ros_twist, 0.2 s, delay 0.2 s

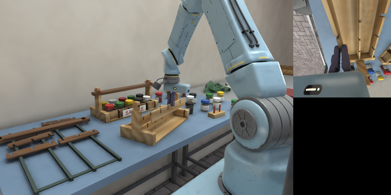R 487 -168 124, -1 3 -100, 96 27 0, 5. Base. Camera -94 486 383, 72 -64 -26, -67 -75 0

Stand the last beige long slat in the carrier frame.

twist: {linear: {x: -0.002, y: 0.003, z: -0.008}, angular: {x: 0.00, y: 0.00, z: 0.00}}
gripper: {position: 0.000}
cmd_vel: {linear: {x: 0.000, y: 0.000}, angular: {z: 0.00}}
